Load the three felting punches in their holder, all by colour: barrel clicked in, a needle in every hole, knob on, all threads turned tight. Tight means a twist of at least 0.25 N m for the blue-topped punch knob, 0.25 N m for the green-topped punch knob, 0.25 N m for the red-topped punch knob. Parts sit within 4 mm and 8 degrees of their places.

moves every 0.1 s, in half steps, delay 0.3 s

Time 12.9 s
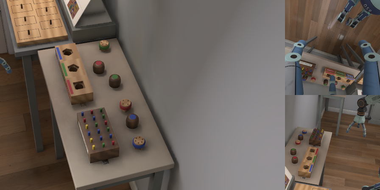C546 R392789534501600500482500598142t500418647i571541647m429541647e316684546

hold
B504500501
B513498505
B526497510
B539496514
B550495518
B557494521
B561494523
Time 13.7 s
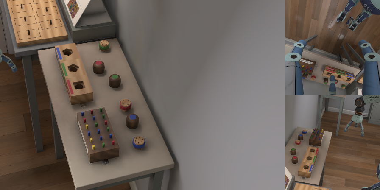C546 R399788536501600500480500598142t500418647i571541647m429541647e322684547

B562494523
B560494522
B555495520
B547496518
B537496514
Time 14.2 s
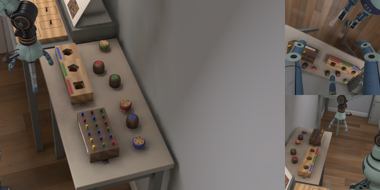C546 R432789547501600500472500596142t500418647i571541647m429541647e352684551

B525497509
B512499505
hold
hold
hold
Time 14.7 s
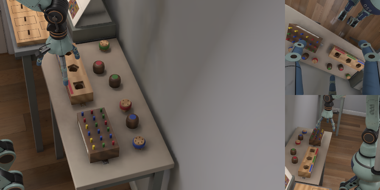C546 R453789556500600500467500594142t500418647i571541647m429541647e376684556

hold
hold
hold
hold
R526514487500502500500t500508500i493496500m507496500
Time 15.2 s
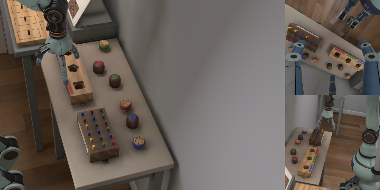C546 R452789556501600500467500594142t500418647i571541647m429541647e376684556

R555528475500506502500t500512500i490494500m510494500
R578540466500508502500t500511500i490495500m510495500
R589546459500508500500t500508499i491495499m509495499
R591548457498506498500t500506500i491495500m509495500
R591548457498506498500t500505500i491494500m509494500
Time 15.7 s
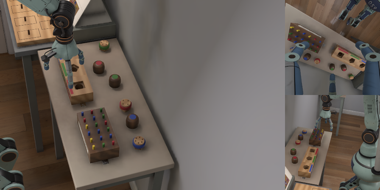C546 R460792553500600500469500595128t500428647i562536647m438536647e383685556

R593548457500508498500t500506500i490494500m510494500
R593548457500508498500t500507500i490494500m510494500
R593548457498506498500t500508500i490494500m510494500
R591548457498506498500t500508500i490494500m510494500
R591548457500508498500t500508500i491495500m509495500
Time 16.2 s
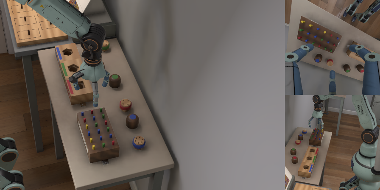C546 R485806541499600501476499597100t500438647i548528647m452528647e409697552

R593548457500508498500t500508500i496498500m504498500
R593548457498506498500t500508500i497499500m503499500
R593548457498506498500t500500499i498499500m502499500
R591554457500508498500t500508499i486492497m514492497
R582560462500508498500t500505500i499499500m501499500
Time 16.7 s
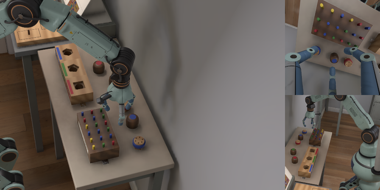C546 R509819529499600500482499598073t500451647i537521647m463521647e431716545

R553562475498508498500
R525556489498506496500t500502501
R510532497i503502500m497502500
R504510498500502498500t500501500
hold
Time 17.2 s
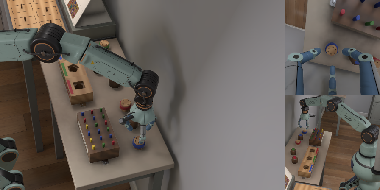C546 R528834520499600500489500599063t500458646i533519647m467519647e447746538

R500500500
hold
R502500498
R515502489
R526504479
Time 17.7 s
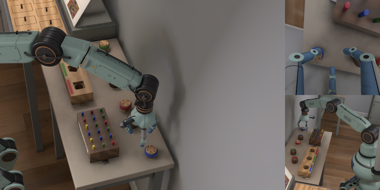C546 R529837520500600500490500600065t500459647i535520647m465520647e448749537

R529506477
R528506479
R520504484e505620486
R507504493e501576490
R500502498e500526498
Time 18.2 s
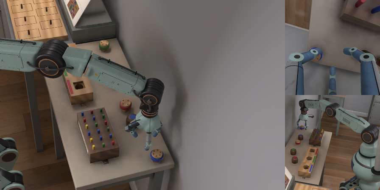C546 R534837516500600500490500599065t500459647i535520647m465520647e450760535

hold
hold
hold
Re498512500
R498500502e498532500 B500499500
R498500504e496540500 B501498500
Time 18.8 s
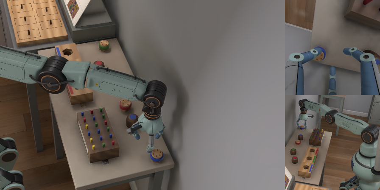C546 R536838514500600500490500599065t500459647i535520647m465520647e451777532

R498500504 B501497500
hold
R498502502
hold
hold
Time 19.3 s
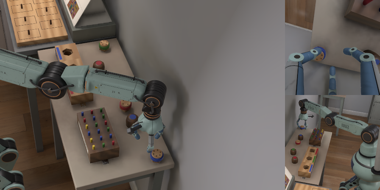C546 R536838514500600500490500599065t500459647i535520647m465520647e451783532

hold
hold
hold
R502500500
R504500498
R504498498e504450502
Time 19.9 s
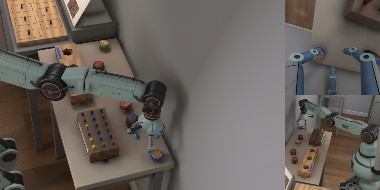C546 R536838514500600500490500599065t500459647i535520647m465520647e451785532

R502498500e502434504
R498498502e499428506
R492496503e497424508
R486498503
R478498504
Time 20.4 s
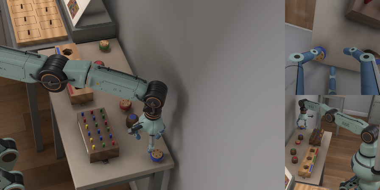C546 R536838514500600500490500599065t500459647i535520647m465520647e451775532

R478496504
R479498504
R488500503
hold
hold
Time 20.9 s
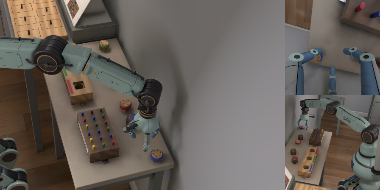C546 R532837515500600500490500599065t500459647i535520647m465520647e450756534

R500500500
B503496500
B508489500
R502502498 B514481500
B518475500
B519474500
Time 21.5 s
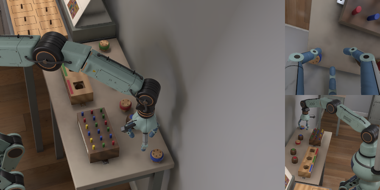C546 R531837515500600500490500599065t500459647i535520647m465520647e449752534

B516477500
B511485499
B505494499
hold
hold
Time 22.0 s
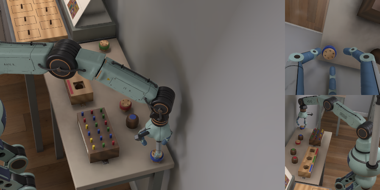C546 R544838506500600500490500599065t500459647i535520647m465520647e461752526

hold
hold
hold
hold
R500512500
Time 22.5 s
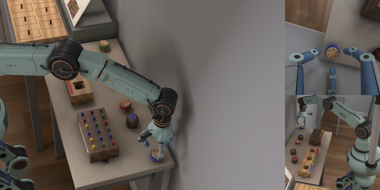C546 R545837505500600500490500600065t500459647i535520647m465520647e463752525

R502524500
R502536502
R500540502
R500534500
R500518500
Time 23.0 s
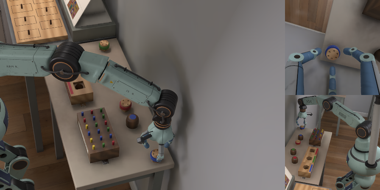C546 R545840505500600500490500600065t500459647i535520647m465520647e464754524

R500508500
hold
hold
R500500500
Rt500505500i496497500m504497500
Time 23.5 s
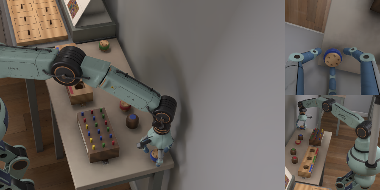C546 R545847505500600500490500600065t500459647i535520647m465520647e464758524

hold
Rt500505500i496497500m504497500
Rt500505500i496498500m504498500
Rt500505500i496498500m504498500
Rt500505500i496498500m504498500
Rt500505500i496498500m504498500
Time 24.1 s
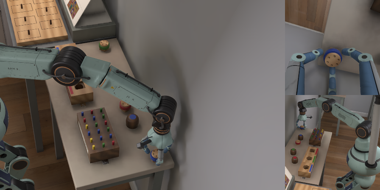C546 R545847505500600500490500600056t500464647i531518647m469518647e464758524

Rt500505500i496498500m504498500
Rt500501500i499500500m501500500
Rt500513495i483490493m516491493
Rt500526488i468482482m531482482
Rt500534480i459476470m540477470
R500498500t500533481i460477471m540477471
R500488500t500532482m539477472
R500474500
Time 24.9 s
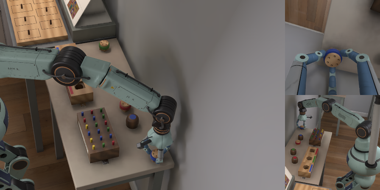C546 R545847505500600500490500600042t500472646i526515646m474515646e464758524

R498448502t500531483
R493428507
R474434534
R451456563
R438476580
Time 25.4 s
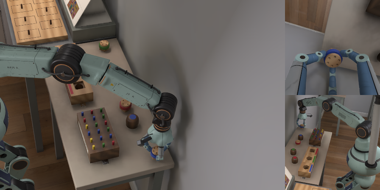C546 R545841506500600500490500600041t500473645i525515646m475515645e464754525

R435492584
R433500588500502502500
R433500588
R431500589
R431500587
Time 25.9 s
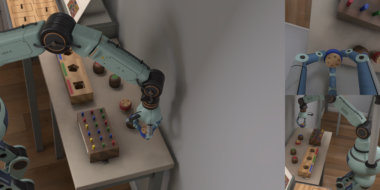C546 R533831522501600500490500600041t500473645i525515646m475515645e455730534

R433500588
R435498586
R435498586
R433500586
R433500586
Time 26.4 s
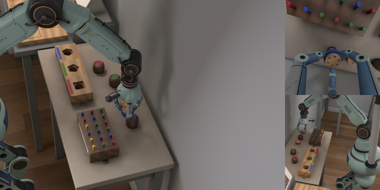C546 R514831546500600500491500600041t500473645i525516646m475515645e445715547

R433500588
R433500588
R435500584
R435500586500502500500
R435500586
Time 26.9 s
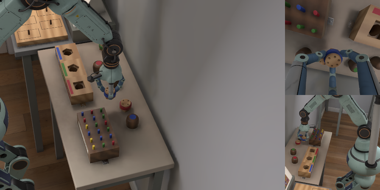C546 R496831570500600500491500600041t500473645i525516646m475515645e436707557

R433498588
R433500588
R435500586
R435500586
R433500588
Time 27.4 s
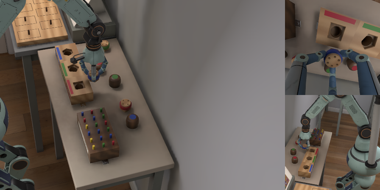C546 R478831594500600499492501600041t500473645i525516646m475515645e427703567

R433500588i461475470m539477472
R435500586
R437500584
R447500569502502500500
R458500552
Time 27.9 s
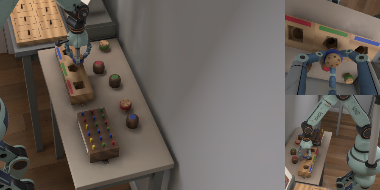C546 R460831618500600499492501600041t500473645i525515646m475515645e420703578

R479500528
hold
hold
hold
R502508500
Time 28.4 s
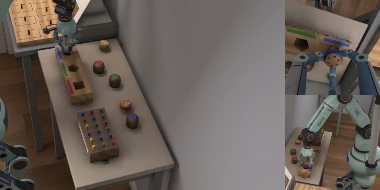C546 R447831635500600500493500600041t500473645i526515646m475515645e415704586

R504516502500502500500
R504518502
R502516500
R500516500
R498518500
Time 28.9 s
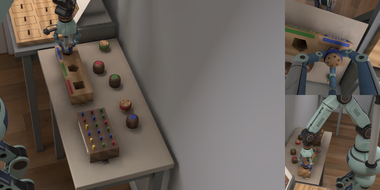C546 R447833635500600500494500600041t500473645i526515646m475515645e416705587

R500522500
R500522500t500531484i460477471m538477474
R500522498t500532482i460478472m538477473
R500524498
hold
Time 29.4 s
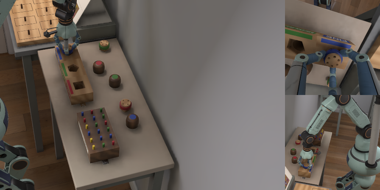C546 R447836635500600500494500600041t500473645i526514646m475515645e417707589

hold
hold
hold
R500506500
R500498500
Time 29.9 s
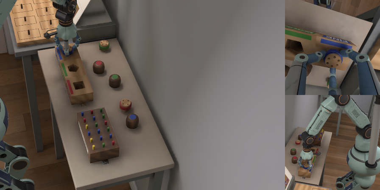C546 R448838635500600500494500600041t500473645i526515645m475515645e418708589

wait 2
Rt500525488i469482482m531482482
Rt500509497i488493496m512493496
Rt500499500i501500500m499500500
Rt500497500i502501500m498501500
Rt500496500i503502500m496502500
Rt500489500i508505500m491505500
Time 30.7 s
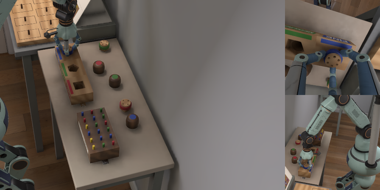C546 R448837635500600500494500600043t500472645i526515646m475516646e417708589

Rt500490501i508505501m491504501
Ri505503501m495502501
hold
hold
R500498500
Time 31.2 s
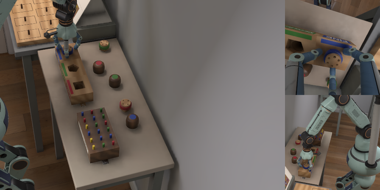C546 R448837635500600500494500600064t500461646i535520646m465520646e417708589

R500488500
R500476500
R500468500
R506464503500502500500
R534472522500510500500
R566484541500520500500
R585494553500524502500
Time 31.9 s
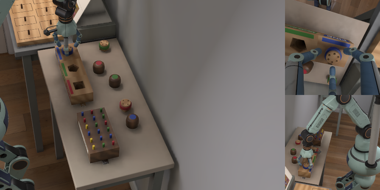C546 R448833635500600500494500600065t500460646i535521647m465520647e416705587

R593498558500524500500
R595502558500522498500
R592504560500524498500
R589518557500524498500
R577534550500524498500
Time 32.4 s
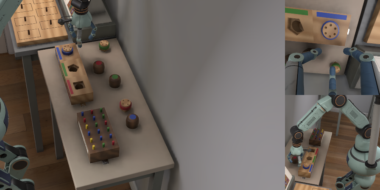C546 R465828646499600500511500599065t500460646i535521647m465520647e423713591

R549550531500524498500
R519554512502522498500
R504534502
R500510500502504498500
hold
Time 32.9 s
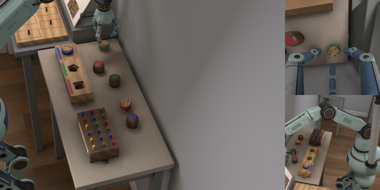C546 R486835659499600499533501595065t500460646i535521647m465520647e434735601

R498500500500500500500
R500500500
hold
hold
R502506502
R502512504
